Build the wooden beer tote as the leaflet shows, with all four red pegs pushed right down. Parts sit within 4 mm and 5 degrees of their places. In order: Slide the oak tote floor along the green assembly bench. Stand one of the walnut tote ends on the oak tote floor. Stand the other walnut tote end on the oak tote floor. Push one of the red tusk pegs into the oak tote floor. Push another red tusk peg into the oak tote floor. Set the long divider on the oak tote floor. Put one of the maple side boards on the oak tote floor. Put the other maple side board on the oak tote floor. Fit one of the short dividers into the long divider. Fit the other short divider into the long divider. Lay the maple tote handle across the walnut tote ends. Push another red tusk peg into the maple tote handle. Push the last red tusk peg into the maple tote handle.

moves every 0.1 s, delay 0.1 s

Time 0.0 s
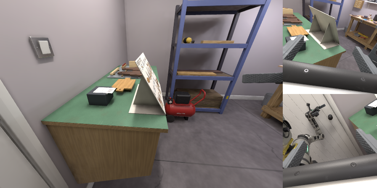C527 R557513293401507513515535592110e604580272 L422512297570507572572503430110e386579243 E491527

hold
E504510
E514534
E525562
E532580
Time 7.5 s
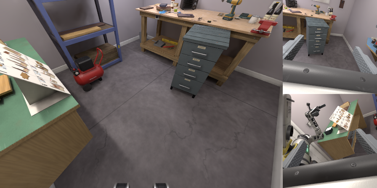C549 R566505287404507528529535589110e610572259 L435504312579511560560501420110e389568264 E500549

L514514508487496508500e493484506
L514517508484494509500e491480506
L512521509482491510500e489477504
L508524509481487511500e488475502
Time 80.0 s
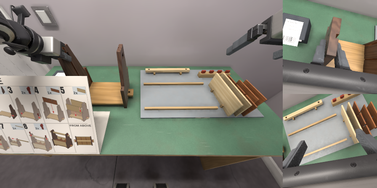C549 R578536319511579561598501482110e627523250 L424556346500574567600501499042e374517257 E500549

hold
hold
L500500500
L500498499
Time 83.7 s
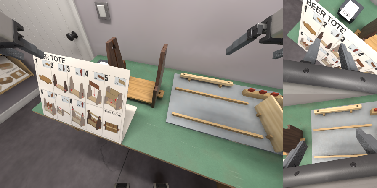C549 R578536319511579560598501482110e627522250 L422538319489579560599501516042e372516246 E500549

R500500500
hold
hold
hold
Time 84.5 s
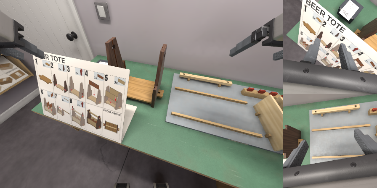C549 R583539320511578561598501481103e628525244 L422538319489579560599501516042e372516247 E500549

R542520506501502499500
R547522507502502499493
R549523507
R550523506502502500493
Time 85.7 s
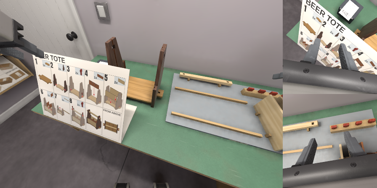C549 R644568328517574565597500474061e629528220 L422537319489579560599501516042e372516247 E500549

R549523508501502500500
R549524507501502499493
R548523508502502499500
R547523508502502500495
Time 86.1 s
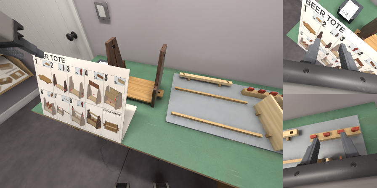C549 R668579331520572566596500471047e629529229 L422537319489579560599501516042e372516247 E500549

R542521508
R536518507501501499500
R525512505502501499500
R514507504
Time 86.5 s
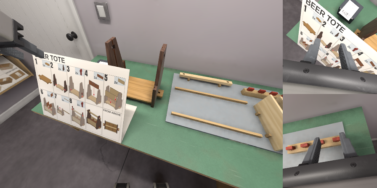C549 R684587333522571567595500470042e629531241 L422537319489579560599501516042e372516247 E500549

R506503503
R501501502500500500497
R499500501500500500497
hold
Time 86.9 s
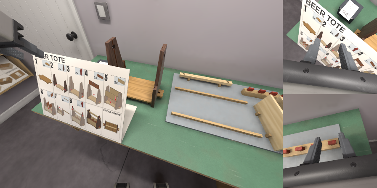C549 R686588334522571568595500470039e629532244 L422537319489579560599501516042e372516247 E500549

hold
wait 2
R500504500
R500510500
R500519501
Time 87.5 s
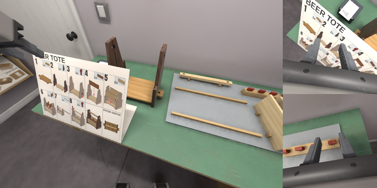C549 R686590334521571568595500470039e628532244 L422537319489579560599501516042e372516247 E500549

R500525501
R500525500
R500521499
R499513500
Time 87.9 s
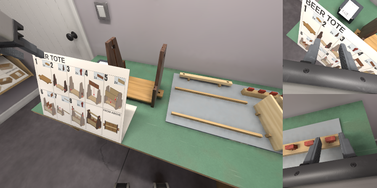C549 R686599334521571568595500470039e628535247 L422537319489579560599501516042e372516247 E500549

R500505500
R500501500
hold
R500500501500500500468
Re500498503
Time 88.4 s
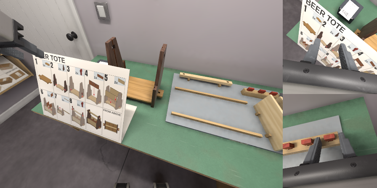C549 R686601334522570568595500470039e627537249 L422537319489579560599501516042e372516247 E500549

R500500500
hold
hold
R500500500499500500490
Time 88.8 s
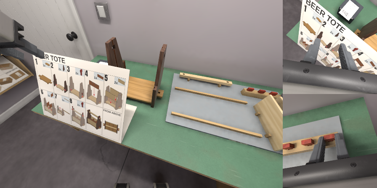C549 R686602334522570568595500470023e627536249 L422538319489579560599501516042e372516247 E500549

R500500500499500500490
R500500500500500500490
hold
hold
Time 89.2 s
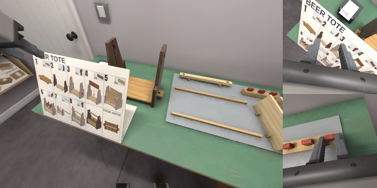C549 R686602334522571567595500470023e627536249 L422538319489579560599501516042e372516247 E500549

R500497500
R500492500
R500484500
R499477500
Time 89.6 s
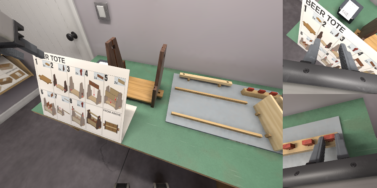C549 R686600334522571567595500470023e627536248 L422538319489579560599501516042e372516247 E500549

R495474500500499500500
R489476501500497500500
R478479502500493500500
R466481503500490501500
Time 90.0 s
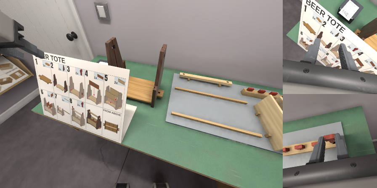C549 R682589335520571568596499473023e629531241 L422538319489579560599501516042e372516247 E500549

R457480504500488501500
R451478505501486500500
R447482504500485500500
R446487504500484501500
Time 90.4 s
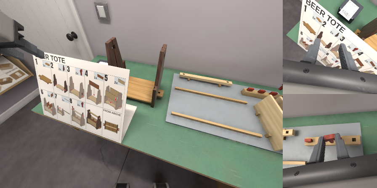C549 R666581336508571570599500489023e629530234 L422538319489579560599501516042e372516247 E500549

R445493504500484501500
R444499504500483501500
R443504504500483500500
R442506504500483500500
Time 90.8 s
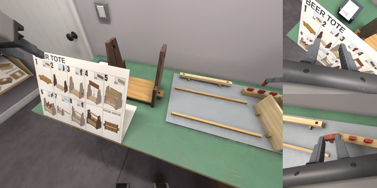C549 R642577338491571570599500513023e629529230 L422538319489579560599501516042e372516247 E500549

R442506504500484501500
R443506503500484501500
R444506503500483500500
R443506503500483500500
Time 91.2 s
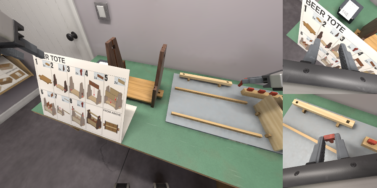C549 R616580339474571566593500536023e630529232 L422538319489579560599501516042e372516247 E500549

R443506503500484500500
R444506502500484500500
R444506502500484500500e497501524 Le501500500
R444506502500483500500e496500528
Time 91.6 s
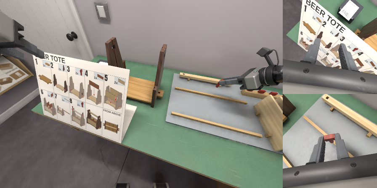C549 R588583341457571556579500561023e629530243 L422538319489579560599501516042e372516247 E500549

R444504503500483501500
R444507501499484501500
R445506501500484500500
R445506501501484500500
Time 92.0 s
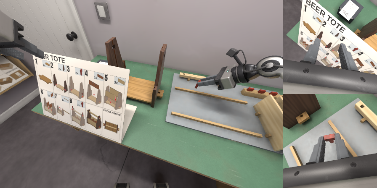C549 R564585342444571543561500579023e625532257 L422538319489579560599501516042e372516247 E500549

R445506502500484500500
R447506502500485500500e481504537
R454505501500487500500e481502532
R462505501500489500500e482504527
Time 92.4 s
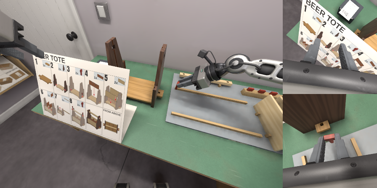C549 R543588343436571531543500590023e620533269 L422538319489579560599501516042e372516247 E500549

R471509502500493500500e484505522
R480512504500497500500
R487510504
R492509502
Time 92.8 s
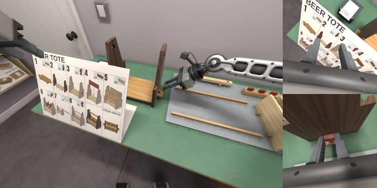C549 R529592344433571523533500595023e612535280 L422537319489579560599501516042e372516247 E500549

hold
hold
hold
R500500500
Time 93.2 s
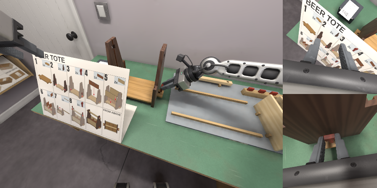C549 R527594344433571523533500594023e611536281 L422537319489579560599501516042e372516247 E500549

hold
R500500500500499500500
R499501500
R497502501
R496504502
R495505502501500500500
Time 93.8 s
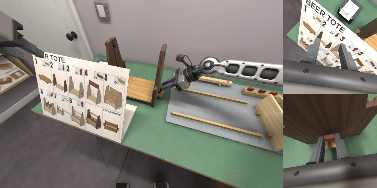C549 R526594345433571522532500595023e610536281 L422537319489579560599501516042e372516247 E500549

R496506501
R498506500
R500505500
R500504500
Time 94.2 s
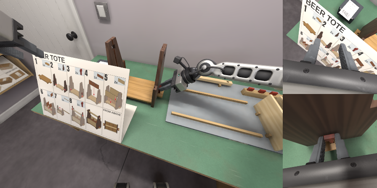C549 R525596345433571523532499595023e610537282 L422537319489579560599501516042e372516247 E500549

R500503500
hold
hold
hold
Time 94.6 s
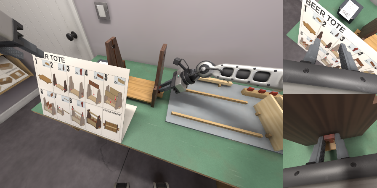C549 R525598345433571523532499595023e609538282 L422537319489579560599501516042e372516247 E500549

hold
hold
R500499501
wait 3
R500502500
R500503500
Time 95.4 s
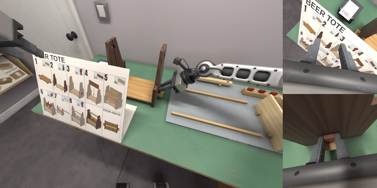C549 R525598345433571523532499595023e609538282 L422537319489579560599501516042e372516247 E500549

R500506500
R500508500
R500510500
R500510500
